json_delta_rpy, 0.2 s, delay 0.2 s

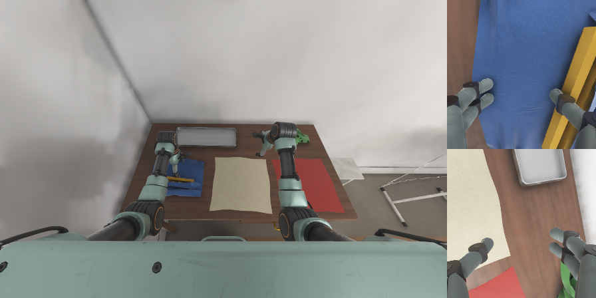R 590 -173 927, 37 15 -91, 92 -22 34, 79, tips 0 -49 146, 12 47 147, -12 47 147. L 517 258 819, -5 0 -100, -100 -1 5, 80, tips 0 49 145, 12 -48 146, -12 -48 146. Base. Head 0 55. Camera 125 23 1561, 57 -1 -82, 0 -100 1

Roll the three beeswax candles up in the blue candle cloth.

{"left": {"position": {"x": -1.6, "y": 0.0, "z": -0.2}, "rotation": {"roll": -0.1, "pitch": -0.5, "yaw": -0.5}, "grip": 0.65, "thumb": {"thumb_x": 0.0, "thumb_y": -1.1, "thumb_z": 1.1}, "index": {"index_x": 0.0, "index_y": 1.2, "index_z": 0.9}, "middle": {"middle_x": 0.0, "middle_y": 1.6, "middle_z": 0.6}}}
